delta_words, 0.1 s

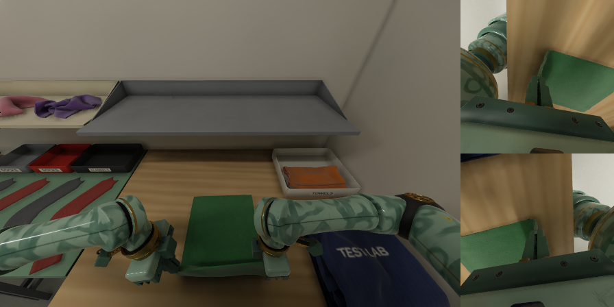R 100 492 123, 4 99 -10, 2 -10 -99, 3. L -144 470 114, 26 96 -9, -3 10 99, 3. Base. Head 0 40. Camera 610, 0 64 77, 100 0 0

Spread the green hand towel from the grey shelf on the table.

R away 12 tipnear 3 close 3 L left 1 away 14 tipnear 3 close 3 B500500500
